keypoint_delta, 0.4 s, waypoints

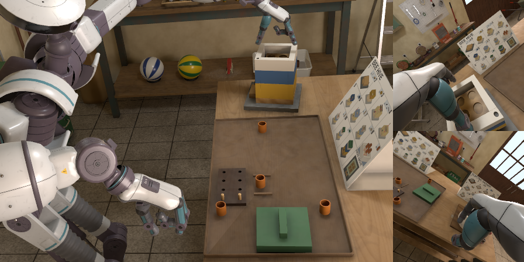R -148 773 732, -1 100 0, 100 1 -9, 21, tips 21 29 153, 23 86 155, 9 55 93. L 241 783 1705, -1 100 -2, -96 0 27, 87, tips 24 14 152, 22 -130 153, 7 -55 96. Base. Camera 1054, -6 57 82, 99 10 0

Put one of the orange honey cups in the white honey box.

R500501500504500501495500501t500500500i500500500m500500500 L495494488509500497491500502t497492502i499507502m501501497 B500500500
